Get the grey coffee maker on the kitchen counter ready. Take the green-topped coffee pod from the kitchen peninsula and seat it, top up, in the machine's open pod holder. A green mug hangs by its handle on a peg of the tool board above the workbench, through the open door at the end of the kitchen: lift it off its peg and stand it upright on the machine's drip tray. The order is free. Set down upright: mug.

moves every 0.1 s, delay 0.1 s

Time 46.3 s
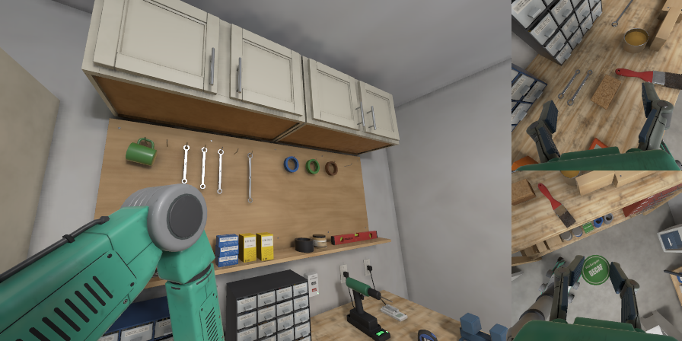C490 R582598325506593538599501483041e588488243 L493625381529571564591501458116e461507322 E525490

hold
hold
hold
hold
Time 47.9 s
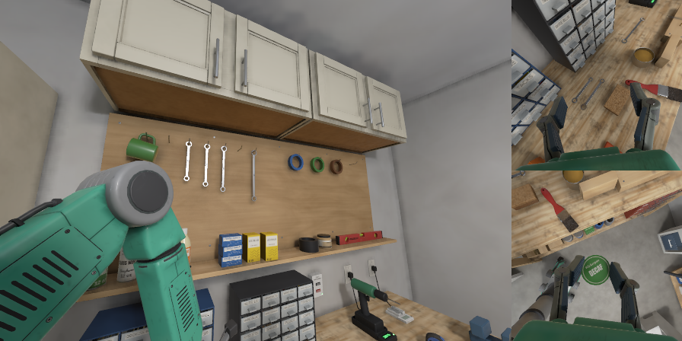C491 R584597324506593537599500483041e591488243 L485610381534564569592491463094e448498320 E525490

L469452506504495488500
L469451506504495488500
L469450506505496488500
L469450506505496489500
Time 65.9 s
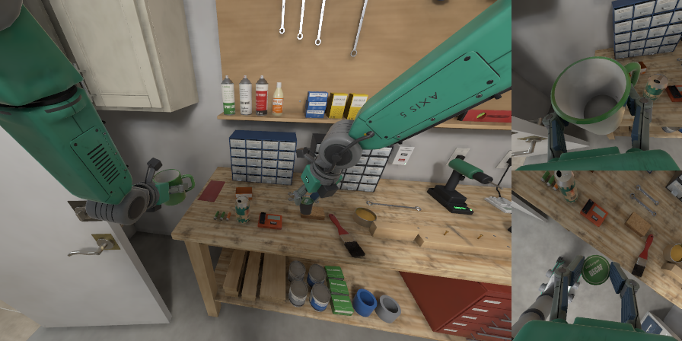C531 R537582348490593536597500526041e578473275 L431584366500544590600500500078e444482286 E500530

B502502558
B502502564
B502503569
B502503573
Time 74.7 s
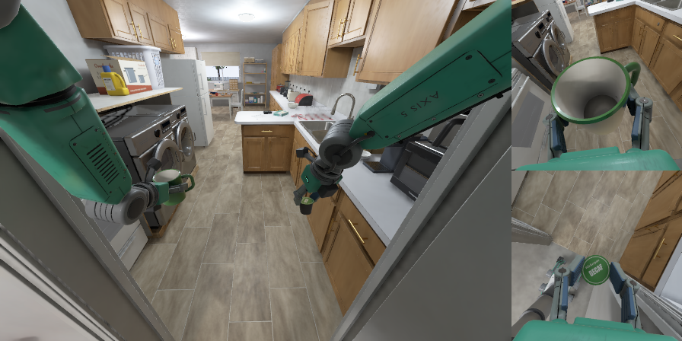C531 R537582347490593536597500526041e577472273 L431584365500544590600500500078e443481282 E500530

hold
B501500500
hold
B502500500
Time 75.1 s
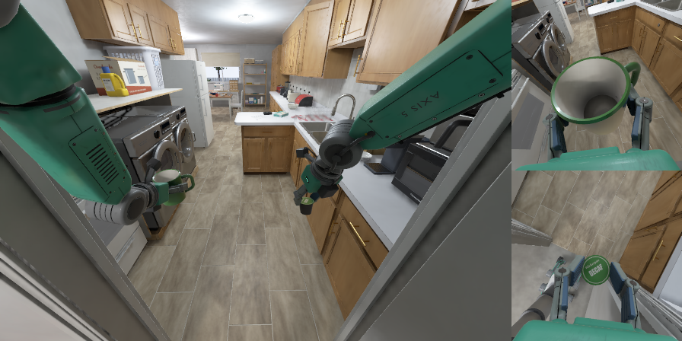C531 R537582347490593537597500526041e577473276 L431584365500544590600500500078e443481285 E500530

B503500500
B505500500
B506500500
B507500500
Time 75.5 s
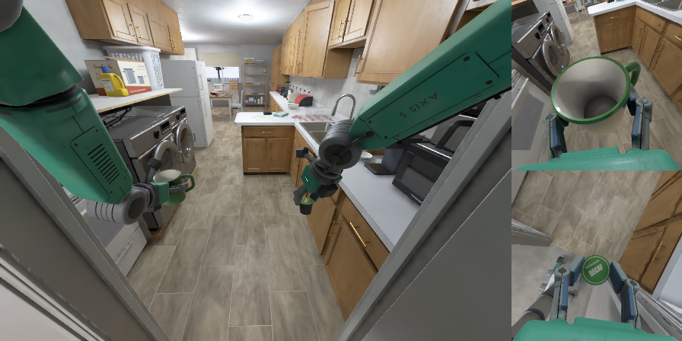C531 R537582348490593536597500526041e577473276 L431584366500544590600500500078e443482285 E500530

B507500500
B508500500
B509500500
B509500500
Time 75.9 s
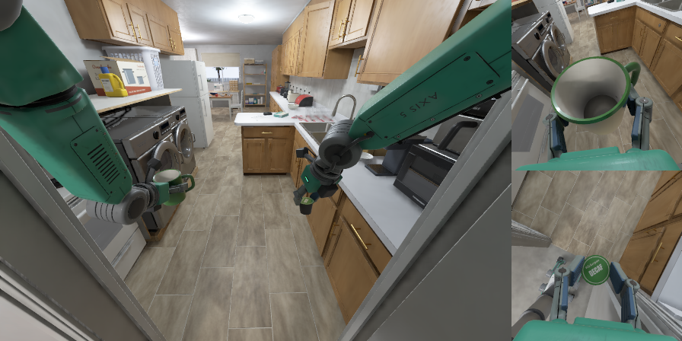C531 R537582348490593536597500526041e577473277 L431584366500544590600500500078e443482286 E500530

B509500500
B510500501
B511500501
B511500500
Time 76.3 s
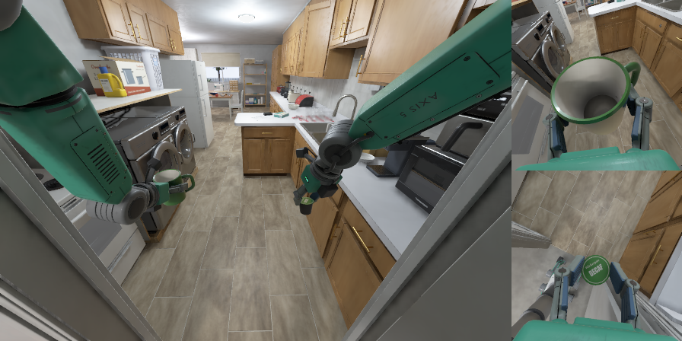C531 R537582348490593536597500526041e577473276 L431584366500544590600500500078e443482285 E500530

B511500500
B511500500
B511500500
B511500500
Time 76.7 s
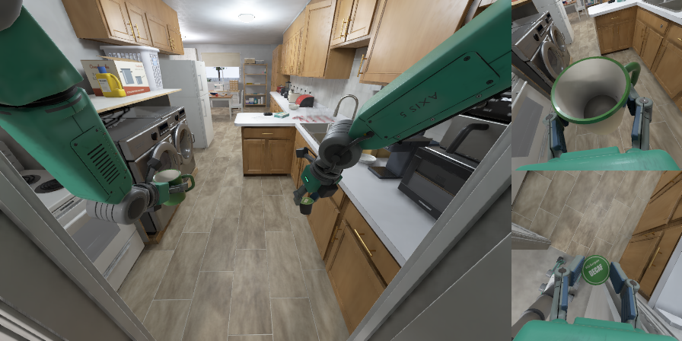C531 R537582348490593536597500526041e577473276 L431584366500544590600500500078e443482285 E500530

B511500500
B511500500
B511500500
B510500500
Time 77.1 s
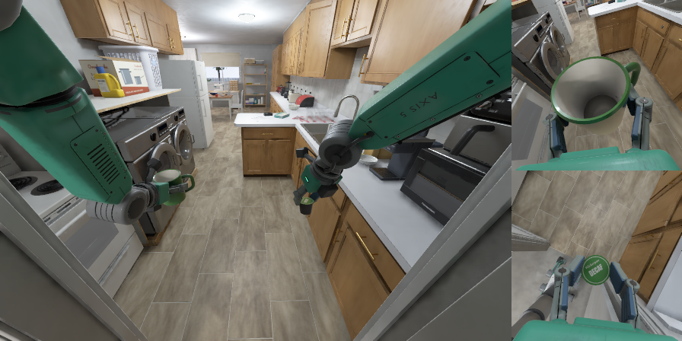C531 R537582348490593536597500526041e577473277 L431584366500544590600500500078e443482285 E500530

B510500500
B509500500
B509500500
B508500500
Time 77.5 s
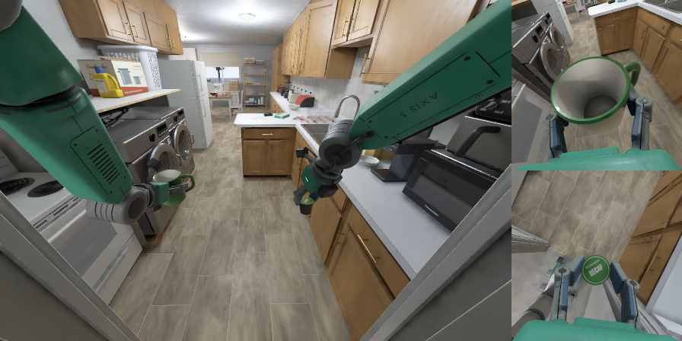C531 R537582348490593536597500526041e577473276 L431584366500544590600500500078e443482285 E500530

B507500500
B506500500
B505500500
B505500500
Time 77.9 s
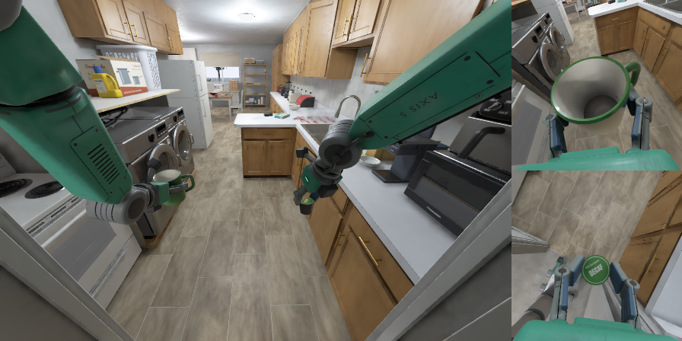C531 R537582348490593536597500526041e577473276 L431584366500544590600500500078e443482285 E500530

B504500500
hold
B501500500
hold
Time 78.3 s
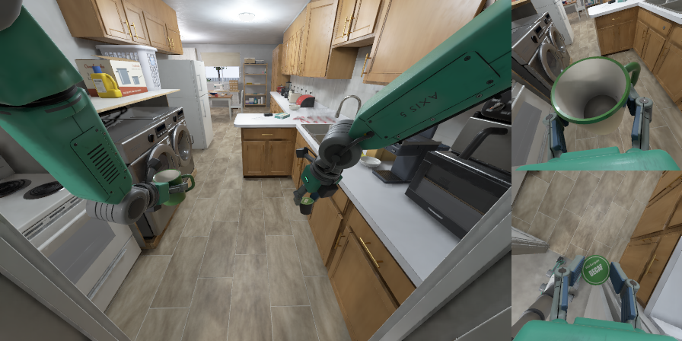C531 R537582348490593536597500526041e577473276 L431584366500544590600500500078e443482285 E500530

hold
hold
hold
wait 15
B500507501
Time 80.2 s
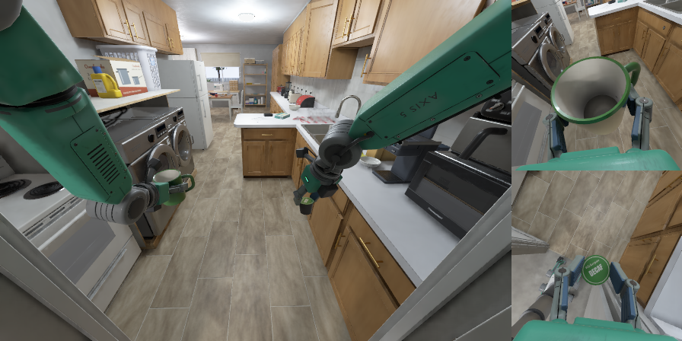C531 R537582348490593536597500526041e577473277 L431584366500544590600500500078e443482285 E500530

B501517502
B502524502
B501519502
B502509501
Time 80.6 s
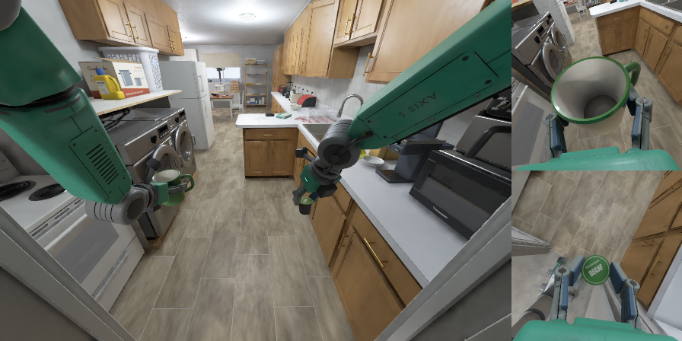C531 R536582348490593536597501526041e575473277 L430584366500544590600500500078e441482286 E500530

B506501501
B512498500
B518497500
B524498500
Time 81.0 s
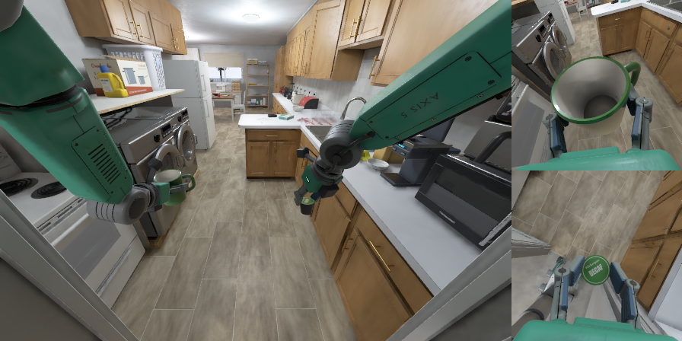C530 R539582348491593537597499526041e580473277 L432584366501544590600499500078e446482285 E500530

B531499500
B537501500
B543502500
B548502500
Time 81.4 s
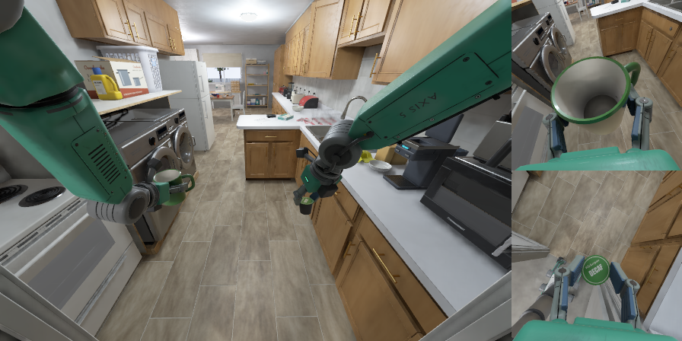C531 R537582348490593536597500526041e576473275 L431584366500544590600500500078e442482284 E500530

B553500500
B557499500
B562499500
B566499500
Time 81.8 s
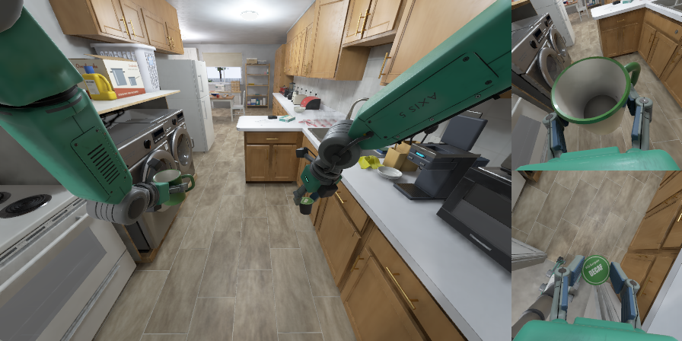C531 R537582348491593537597500526041e578473274 L431584366500544590600500500078e444482283 E500530

B569499500
B571499500
B573500500
B575500500
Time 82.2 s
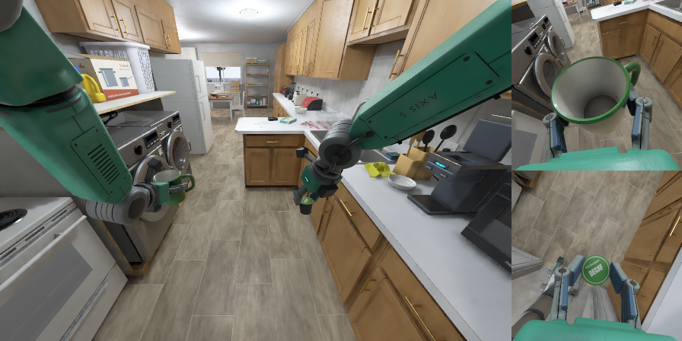C531 R537582348490593536597500526041e577473273 L431584366500544590600500500078e443482282 E500530

B577500499
B577500499
B576500500
B575500500
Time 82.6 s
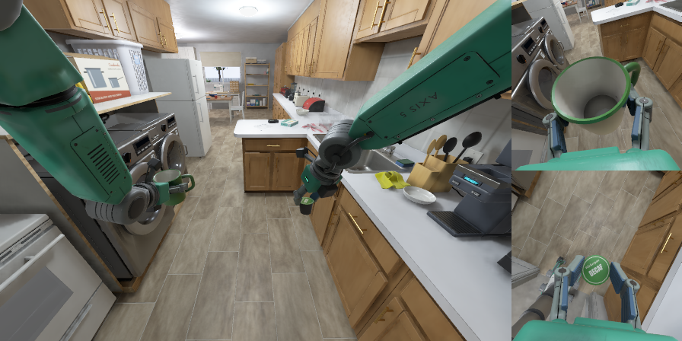C531 R537582348490593536597500526041e577473272 L431584366500544590600500500078e443482281 E500530

B575499500
B573499500
B571500500
B568500500
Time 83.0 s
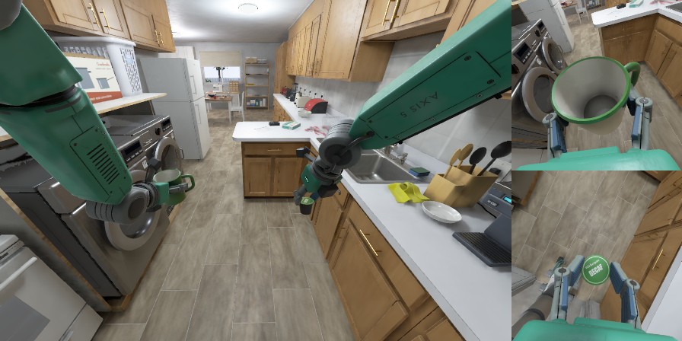C531 R537582347490593536597500526041e577473272 L431584366500544590600500500078e443482281 E500530

B564500500
B560500500
B557500500
B552500500
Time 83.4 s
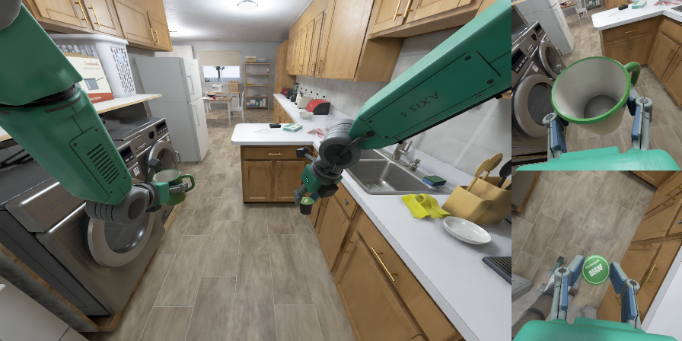C531 R537582347490593536597500526041e577473273 L431584366500544590600500500078e443482282 E500530

B547500500
B541500500
B536500500
B530500500
